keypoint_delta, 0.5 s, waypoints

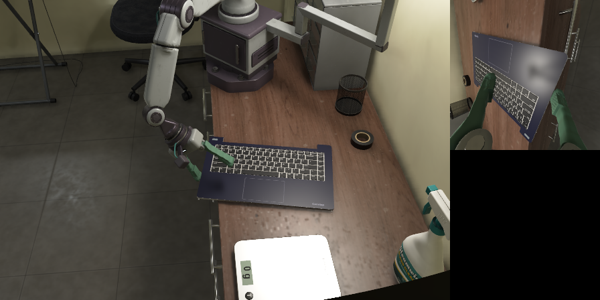R -66 890 785, 61 79 -10, -78 61 14, 100. Camera 938, -3 72 69, 100 4 0

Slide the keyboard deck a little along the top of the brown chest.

R539499487502502517500501504
